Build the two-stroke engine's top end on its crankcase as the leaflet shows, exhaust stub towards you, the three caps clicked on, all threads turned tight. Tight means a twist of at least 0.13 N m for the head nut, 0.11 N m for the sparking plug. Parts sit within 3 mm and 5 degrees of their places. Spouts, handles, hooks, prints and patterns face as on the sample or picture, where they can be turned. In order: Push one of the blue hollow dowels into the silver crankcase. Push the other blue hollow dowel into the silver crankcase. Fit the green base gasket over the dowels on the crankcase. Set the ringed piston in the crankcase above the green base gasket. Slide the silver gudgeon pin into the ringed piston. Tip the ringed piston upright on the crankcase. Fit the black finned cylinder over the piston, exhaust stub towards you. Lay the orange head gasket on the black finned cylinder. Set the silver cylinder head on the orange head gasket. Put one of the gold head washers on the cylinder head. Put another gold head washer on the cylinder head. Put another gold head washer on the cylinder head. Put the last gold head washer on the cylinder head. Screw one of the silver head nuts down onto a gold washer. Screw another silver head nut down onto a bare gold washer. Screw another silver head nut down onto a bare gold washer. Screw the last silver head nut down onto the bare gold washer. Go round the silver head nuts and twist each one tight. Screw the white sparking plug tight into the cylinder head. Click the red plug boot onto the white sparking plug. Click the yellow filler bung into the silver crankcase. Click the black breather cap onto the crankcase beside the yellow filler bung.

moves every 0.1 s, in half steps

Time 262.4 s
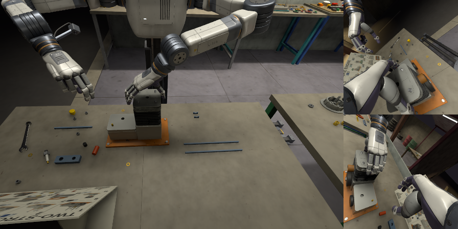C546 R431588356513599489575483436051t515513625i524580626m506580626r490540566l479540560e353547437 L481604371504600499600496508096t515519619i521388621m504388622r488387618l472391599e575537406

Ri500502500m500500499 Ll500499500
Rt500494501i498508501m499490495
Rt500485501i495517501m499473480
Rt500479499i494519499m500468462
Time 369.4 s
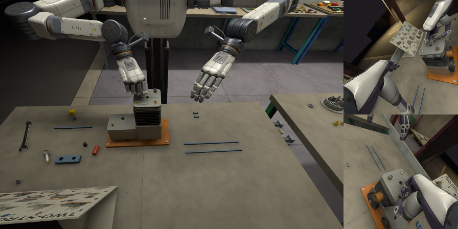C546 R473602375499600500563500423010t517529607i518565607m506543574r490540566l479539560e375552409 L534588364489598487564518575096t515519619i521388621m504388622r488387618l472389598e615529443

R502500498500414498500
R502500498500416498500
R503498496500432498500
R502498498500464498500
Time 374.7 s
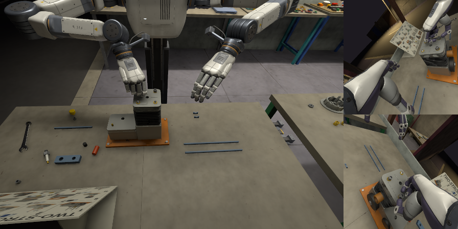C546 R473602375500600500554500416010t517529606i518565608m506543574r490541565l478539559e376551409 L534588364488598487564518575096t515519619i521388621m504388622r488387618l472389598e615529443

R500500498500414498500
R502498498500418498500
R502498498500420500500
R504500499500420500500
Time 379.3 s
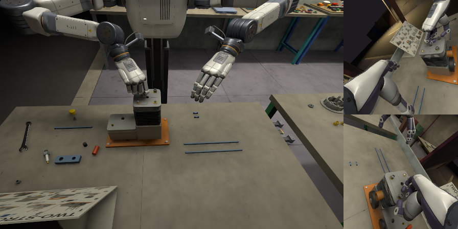C546 R473602375500600500569500428013t516528606i518567608m506544568r490540561l478540555e374548410 L534588364489598487564518575096t515519619i521388621m504388622r488387618l472389598e615529443

Rt501502500i500498500m500500505r500500504l500500503
Rm500499505r500500502l500500502
Rr500500502
Rr500500502
R500498500l501500501
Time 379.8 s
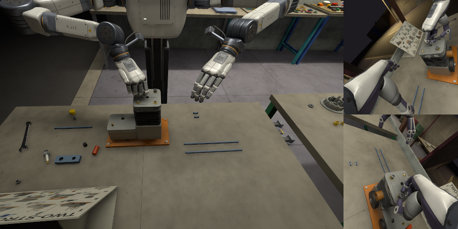C546 R473602375500600500569500428010t517529606i518565608m506543574r490540565l478540558e374548410 L534588364489598487564518575096t515519619i521388621m504388622r488387618l472389598e615529443

R500472500500504500500
R500432500500512500500l500499501
R483434503498522500500l500499501
R458472508498530500500
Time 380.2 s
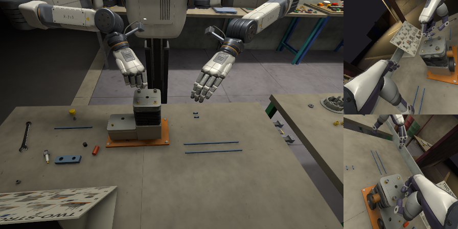C546 R472592375500600499563499422010t517529606i518565608m506543574r490540566l478539559e374544410 L534588364488598487564518575096t515519619i521388621m504388622r488387618l472389598e615529443

R433516510498534500500e458502539
R417544511498534500500e452514552
R412558512498534500500e448520560
R412560514498534500500
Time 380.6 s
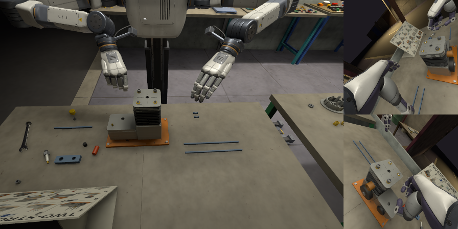C546 R458597377500600498544498410010t517529606i518565608m506543574r490540566l479539560e364546420 L534588364488598487564518575096t515519619i521388621m504388622r488387618l472389598e615529443

R414558515498534500500
R414558515498534500500
R414558515500536502500
R414558515500534502500
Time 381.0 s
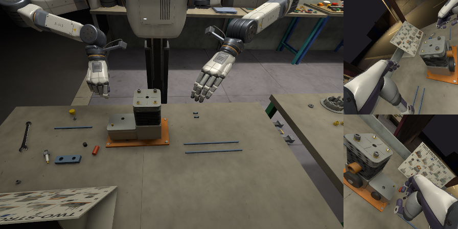C546 R438611380500600497517497402010t517529606i518565608m506543574r490540566l479539560e355550433 L534588364488598487564518575096t515519619i521388621m504388622r488387618l472389598e615529443

R412558512498534500500
R414558513498534500500
R414558515498534502500
R414558513498534502500
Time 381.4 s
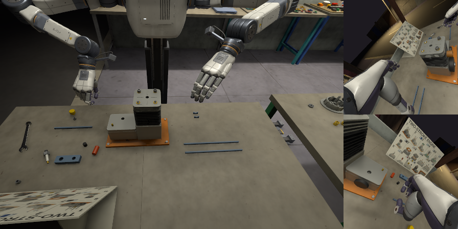C546 R419624383499600495492495400010t517529606i518565608m506543574r490540566l479539560e350550445 L534588364488598487564518575096t515519619i521388621m504388622r488387618l472389598e615529443

R412558512498536500500
R414558513498534500500
R414558515498534500500
R414558515498536500500e495496515
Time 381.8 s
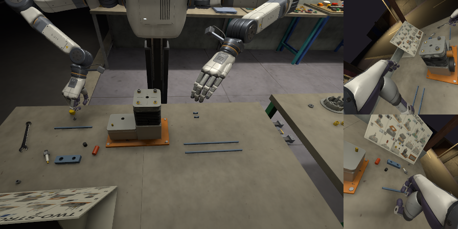C546 R401636386498600494467494406010t517529606i518565608m506543574r490540566l479539560e348550452 L534588364488598487564518575096t515519619i521388621m504388622r488387618l472389598e615529443

R424562512498530502500e500502502
R444568508498522502500
R467554504500514500500
R486526501
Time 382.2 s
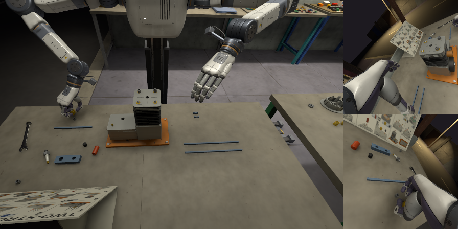C546 R388649388497600494451493413010t517529606i518565608m506543574r490540566l479539560e348552451 L534588364489598487564518575096t515519619i521388621m504388622r488387618l472389598e615529443

hold
hold
hold
R500502498
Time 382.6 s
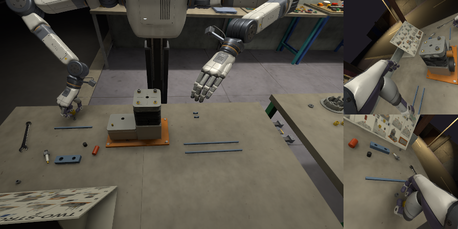C546 R388649388497600494451493413010t517529606i518565608m506543574r490540566l479539560e348552451 L534588364489598487564518575096t515519619i521388621m504388622r488387618l472389598e615529443

R496510491500504500500
R489520484500506500500
R488524486
R496524491500502500500
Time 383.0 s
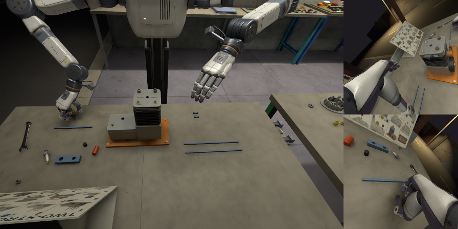C546 R386653385497600494449493415010t517529606i518565608m506543574r490540566l479539560e349554449 L534588364489598487564518575096t515519619i521388621m504388622r488387618l472389598e615529443

R498522498
R500520500
R500512500
hold
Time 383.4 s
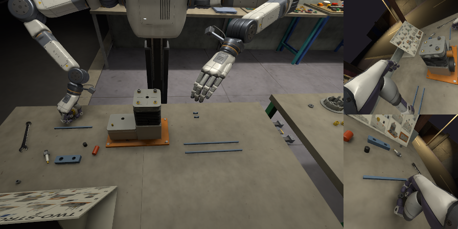C546 R386657385497600494448493415009t517530606i518565608m506543574r490540566l479539560e350556448 L534588364489598487564518575096t515519619i521388621m504388622r488387618l472389598e615529443

hold
Rt500505500i500495500
R500502500
Ri501495500
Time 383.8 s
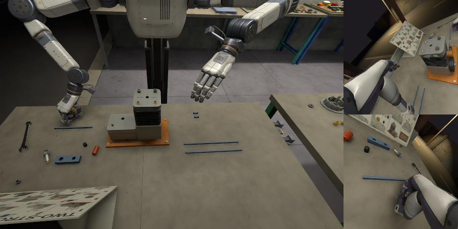C546 R386657385497600494448493415003t517534606i518561608m506543574r490540566l479539560e350556447 L534588364489598487564518575096t515519619i521388621m504388622r488387618l472389598e615529443

Ri501495500
Ri501495500
Rt501498500i500499499
Rt501501499i500498498m500500499r500500499l500500499
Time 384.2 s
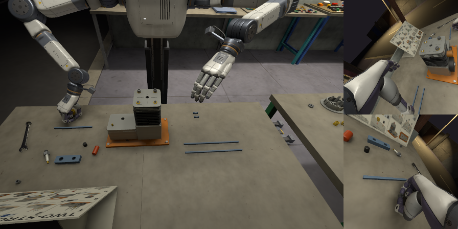C546 R386657385497600494448493415002t517533606i519558608m506543574r490540566l479539560e350556447 L534588364489598487564518575096t515519619i521388621m504388622r488387618l472389598e615529443

Rt501504498i501496497m500500497r500500497l501500497
Rt501505497i501495497
Rt501506498i501494498m500500497r500500497l501501497
Rt500506498m500500497r500500497
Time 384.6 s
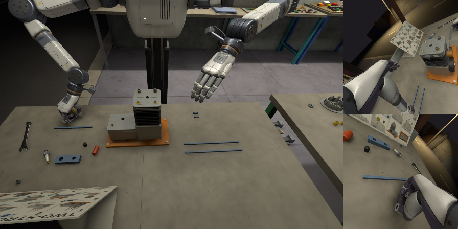C546 R386657385497600494448493415001t518534605i519558607m507543571r490540563l479539556e350556447 L534588364489598487564518575096t515519619i521388621m504388622r488387618l472389598e615529443

Ri501493498m500500497r500500497l500500498
Ri501493497m500500497r500500497l500500498
R500490500m500500497r500500497l500500498
R500470500500496500500
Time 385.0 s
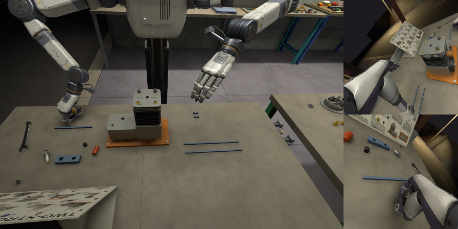C546 R386655385497600494448493415001t517534606i519557608m507543566r491540559l479540553e350556448 L534588364489598487564518575096t515519619i521388621m504388622r488387618l472389598e615529443

R498446500500488500500m500500497r499501498l500501498
R500424500500474500500
R500412500500464502500
R502410500502462502500m500501499r500501499l500501499
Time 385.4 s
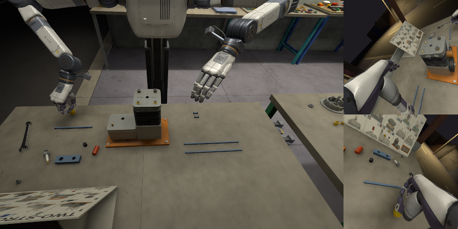C546 R386639385497600494466493406001t517534606i519557608m507543564r490541557l478541552e346547457 L534588364488598487564518575096t515519619i521388621m504388622r488387618l472389598e615529443

R509414498502462500500
R519422495502462500500
R532432492502462500500m500501499r500502499
R547444488502462500500
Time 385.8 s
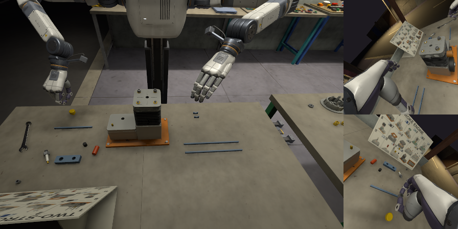C546 R391624384498600494493494400002t517534606i519557608m507545563r490543556l478542551e344539466 L534588364488598487564518575096t515519619i521388621m504388622r488387618l472389598e615529443

R562454485500462500500
R572466483500462500500
R581470480502462500500
R583470479502462500500
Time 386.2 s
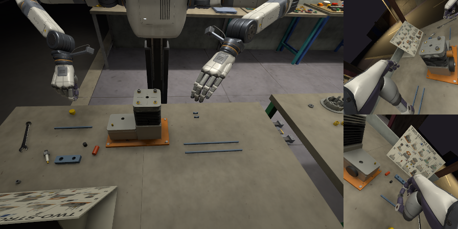C546 R407616380499600495521495402002t517534606i519557608m507545562r490543556l478542551e345541462 L534588364489598487564518575096t515519619i521388621m504388622r488387618l472389598e615529443

R583472479502462500500
R585472479502462500500
R585472481502462500500e516512438
R583470481500462500500
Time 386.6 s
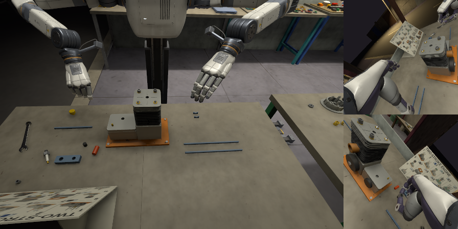C546 R425610376500600496547496412002t517534606i519557608m507545562r490543556l478542551e348545450 L534587364489598487564518575096t515519619i521388621m504388622r488387618l472389598e615529443

R583470479500462500500
R583472481502462500500
R585470479502462500500
R585472479500462500500
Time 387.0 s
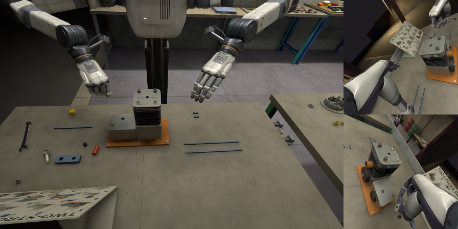C546 R443604372500600497570497429002t517534606i519557608m507545562r490543556l478542551e354547435 L534588364489598487564517575096t515519619i521388621m504388622r488387618l472389598e615529443

R585472481500462500500e544498427
R583470481500464500500e548490428
R583470479502464500500e554496429
R583472479502462500500e562500430
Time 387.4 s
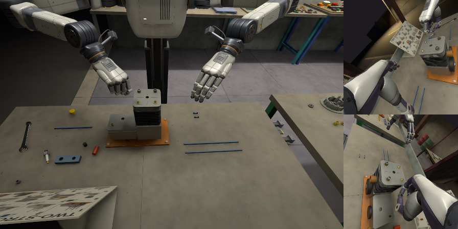C546 R458598368501600497585498447002t517534606i519557608m507545562r490543556l478542551e364546420 L534588364489598487564517575096t515519619i521388621m504388622r488387618l472389598e615529443

R585470479502462500500e565498433
R583472481500462500500e571496436
R585472481500462500500e572496440
R583470481500464500500
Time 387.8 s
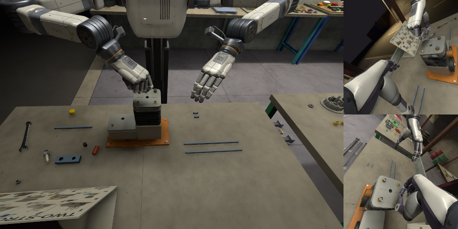C546 R478591363501600499597499476002t517534606i519557608m507545562r490543556l478542551e379546406 L534588364489598487564517575096t515519619i521388621m504388622r488387618l472389598e615529443

R579478482500462500500
R566496484500462500500
R545524488502466500500
R519552495502474500500
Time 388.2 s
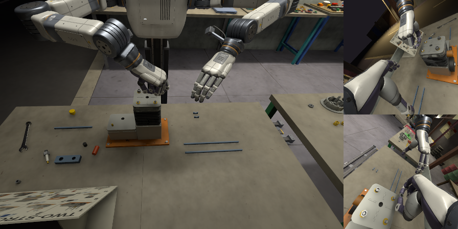C546 R491593360500600500600500502002t517534606i519557608m507545562r490543556l478542551e394548397 L534588364489598487564518575096t515519619i521388621m504388622r488387618l472389598e615529443

R504554501500482500500
R498528500
hold
hold
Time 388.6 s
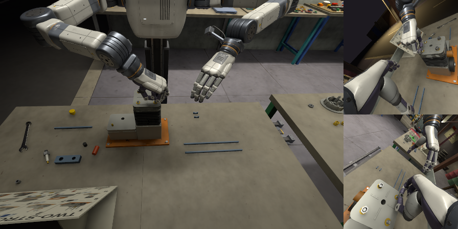C546 R491598360500600500600500508002t517534606i519557608m507545562r490543556l478542551e397552397 L534588364489598487564518575096t515519619i521388621m504388622r488387618l472389598e615529443

hold
R500506500501500494500
R500510500503500486500
R498510502
